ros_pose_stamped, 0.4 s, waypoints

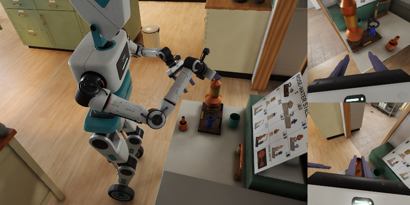R 610 120 280, 53 52 -67, 70 -71 0, 17. L 463 192 135, 60 -35 -72, -50 -87 0, 76. Base. Camera 472 -871 1050, -16 70 -70, 99 15 -8
right_pose: {position: {x: 0.6097, y: 0.1198, z: 0.2799}, orientation: {x: -0.845, y: -0.346, z: -0.379, w: 0.154}}
right_gripper: {position: 0.0174}
left_pose: {position: {x: 0.4633, y: 0.1922, z: 0.1349}, orientation: {x: 0.896, y: -0.239, z: 0.362, w: 0.097}}
left_gripper: {position: 0.0765}
base: {forward: 0.0000, left: 0.0000, turn_left: 0.000}

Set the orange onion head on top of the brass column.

right_pose: {position: {x: 0.6096, y: 0.1196, z: 0.2719}, orientation: {x: -0.845, y: -0.346, z: -0.379, w: 0.154}}
right_gripper: {position: 0.0384}
left_pose: {position: {x: 0.4630, y: 0.1921, z: 0.1352}, orientation: {x: 0.896, y: -0.239, z: 0.362, w: 0.097}}
